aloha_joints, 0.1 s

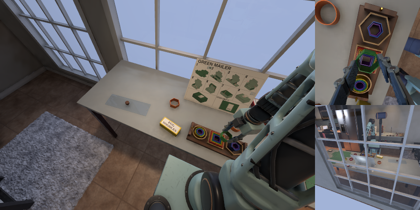R joints -16 17 -35 137 20 31 27, 336 -85 130, 0 1 -100, -87 -49 0, 49. Torso joints 385. Base. Camera -14 164 710, 52 24 -82, 41 -91 0
[-0.287, 0.294, -0.609, 2.392, 0.342, 0.539, 0.464, 0.35, 0.385, 0.000, 0.000, 0.000]

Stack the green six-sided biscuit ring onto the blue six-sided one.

[-0.288, 0.294, -0.609, 2.392, 0.341, 0.538, 0.467, 0.28, 0.385, -0.002, -0.023, 0.000]
